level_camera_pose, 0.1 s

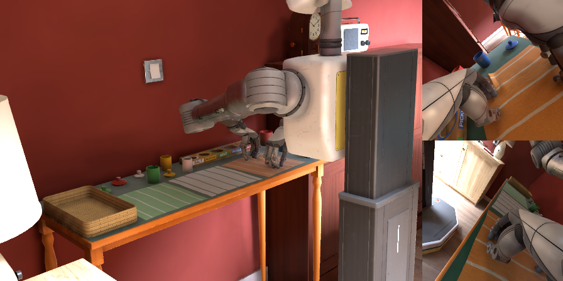R 243 583 1896, -1 100 -1, -75 -2 -67, 10, tips 18 45 129, 24 68 133, 6 75 133, -11 77 131. L 138 581 2022, 1 100 1, -75 2 -67, 30, tips 15 -30 133, 24 -74 135, 6 -78 134, -11 -80 131. Base. Camera 596, -1 24 97, 100 4 0
R561646724499600499425498433010t500500500i500500500m500500500r500500500 L534645755501600501425502433030t500500500i500500500m500500500r500500500 B500500500

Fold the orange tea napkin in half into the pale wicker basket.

R561646724499600499425498433044t495476506i501513502m501508503r500503500 L535646756501600501425501433046t498510502i501488502m500498501r500499500
